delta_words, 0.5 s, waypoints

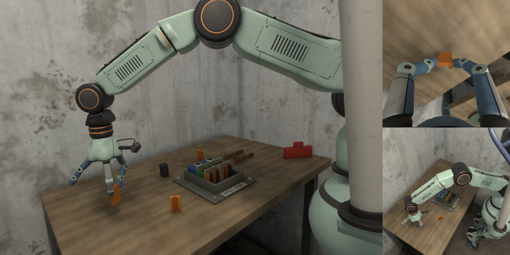R -245 300 589, 0 100 0, -60 0 -80, 90, tips 0 -26 147, 18 11 148, -97 56 127. Base. Camera 397, -1 24 97, 100 6 0

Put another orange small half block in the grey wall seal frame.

R up 42 tipaway 0 close 15t500506498i494492497m500499500
